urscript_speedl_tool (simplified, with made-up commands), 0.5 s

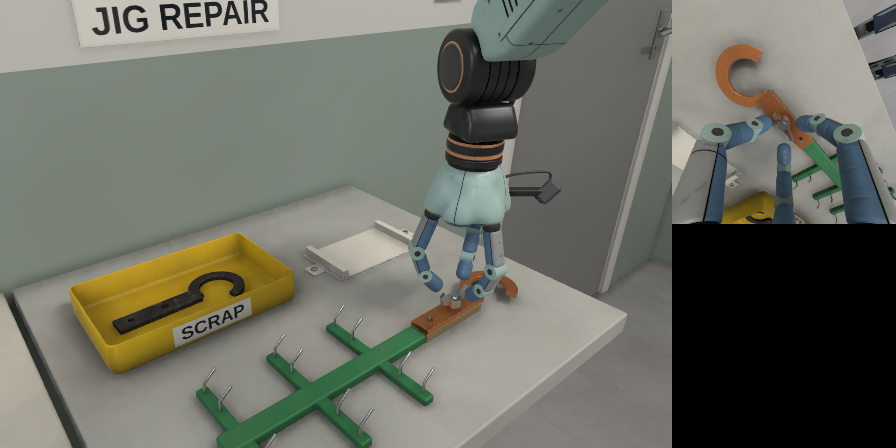R 148 348 549, 0 100 0, -47 0 -88, 34, tips 0 -25 146, 21 12 146, -22 13 146. Base. Camera 1225, 0 45 89, 100 0 0

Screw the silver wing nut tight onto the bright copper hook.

speedl(in_tool([0.000, 0.000, 0.038, 0.00, 0.00, 0.00]), a=5)
rq_move(210)
set_thumb([0.000, 0.008, -0.002])
set_index([-0.012, -0.006, -0.004])
set_middle([0.013, -0.009, -0.004])
set_base([0.000, 0.000, 0.000])
